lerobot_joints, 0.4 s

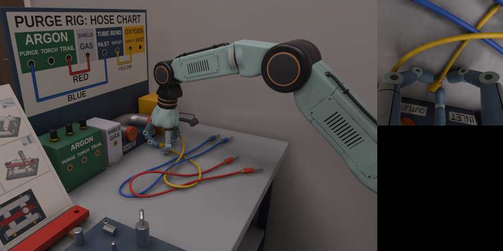R joints 9 30 64 3 65 -84, 624 -95 3, 14 -2 -99, 27 96 2, 26, tips 0 -21 133, 19 11 132, -18 10 133. Torso joints 82. Base. Camera 142 628 419, 44 -82 -36, -88 -48 2
{"j1.pos": 9.3, "j2.pos": 29.8, "j3.pos": 63.8, "j4.pos": 2.5, "j5.pos": 65.4, "j6.pos": -84.2, "grip.pos": 18, "thumb_x.pos": 0.0, "thumb_y.pos": -20.7, "thumb_z.pos": 132.7, "index_x.pos": 19.1, "index_y.pos": 10.9, "index_z.pos": 132.5, "middle_x.pos": -17.9, "middle_y.pos": 10.2, "middle_z.pos": 133.0, "t1.pos": 82.5, "forward.pos": 0.0, "left.pos": 0.0, "turn_left.pos": 0.0}

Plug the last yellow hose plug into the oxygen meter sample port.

{"j1.pos": 9.4, "j2.pos": 31.4, "j3.pos": 61.3, "j4.pos": 2.6, "j5.pos": 68.0, "j6.pos": -84.3, "grip.pos": 12, "thumb_x.pos": 0.0, "thumb_y.pos": -19.9, "thumb_z.pos": 132.7, "index_x.pos": 12.7, "index_y.pos": 7.3, "index_z.pos": 132.5, "middle_x.pos": -14.0, "middle_y.pos": 8.6, "middle_z.pos": 132.2, "t1.pos": 82.4, "forward.pos": 0.1, "left.pos": 0.0, "turn_left.pos": 0.0}
